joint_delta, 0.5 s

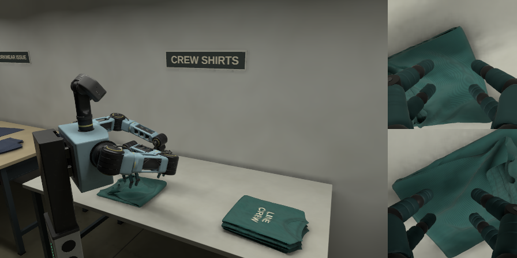R joints 71 2 -94 105 68 -81 10, 283 127 119, -1 18 -98, -7 98 18, 46, tips 18 -31 131, 19 31 131, -19 31 131, -19 -31 131. L joints 88 31 -103 96 -98 85 -19, 465 136 118, -1 18 -98, 7 -98 -18, 45, tips 19 31 131, 19 -31 131, -19 -31 131, -19 31 131. Torso joints 743. Base. Camera -249 -1229 865, 56 77 -30, 81 -59 -2

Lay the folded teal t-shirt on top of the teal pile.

R512597470532526515293498t500501500i500499500m500499500r500500500 L460477513416507462594499t500499500i500500500m500501500r500499500
